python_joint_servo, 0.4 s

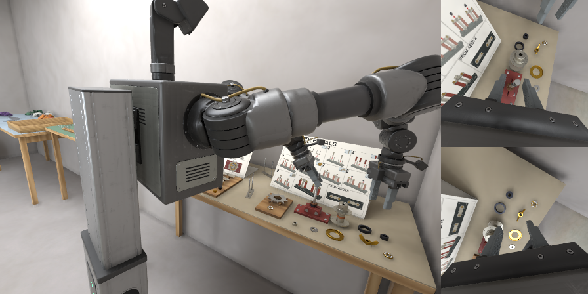R joints 112 41 -131 76 -68 22 -18, 588 -445 152, 0 0 -100, -61 -79 0, 51. L joints 100 -18 -120 65 -27 8 -64, 577 -244 147, 22 -57 -79, -93 -36 0, 36. Torso joints 774. Base. Camera -235 -571 488, 64 72 -27, 76 -65 5
right.servo_j([1.948, 0.712, -2.284, 1.333, -1.185, 0.377, -0.320])
right.gripper.move(0.051)
left.servo_j([1.743, -0.306, -2.092, 1.137, -0.470, 0.136, -1.117])
left.gripper.move(0.036)
torso.move(0.774)
base.move(0.000, 0.000, 0.000)

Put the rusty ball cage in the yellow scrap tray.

right.servo_j([1.953, 0.713, -2.284, 1.336, -1.188, 0.378, -0.320])
left.servo_j([1.596, -0.314, -2.091, 1.060, -0.469, 0.078, -1.230])
torso.move(0.772)
